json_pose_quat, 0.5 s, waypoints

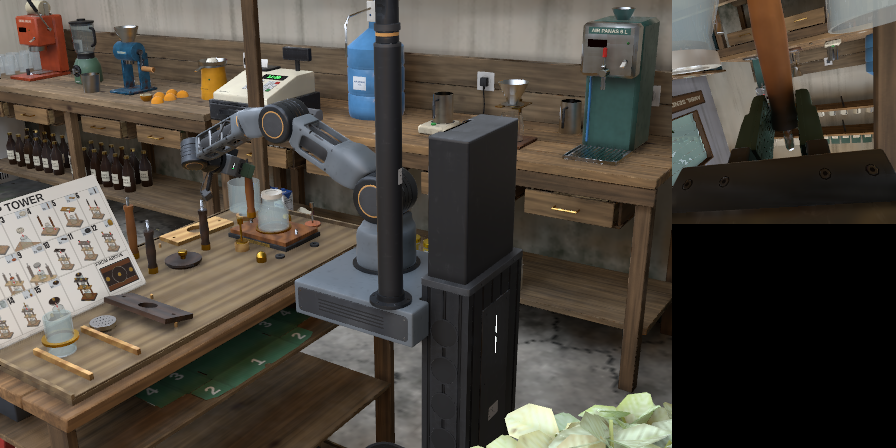R 632 -149 197, -13 -88 -45, 99 -15 1, 24. Base. Camera -904 1451 833, 57 -75 -34, -80 -60 -4
{"arm": {"position": [0.632, -0.149, 0.197], "rotation": [0.345, 0.648, 0.552, -0.397], "gripper": 0.024}, "base": [0.000, 0.000, 0.000]}

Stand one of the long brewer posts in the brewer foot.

{"arm": {"position": [0.632, -0.148, 0.180], "rotation": [0.346, 0.645, 0.551, -0.401], "gripper": 0.000}}
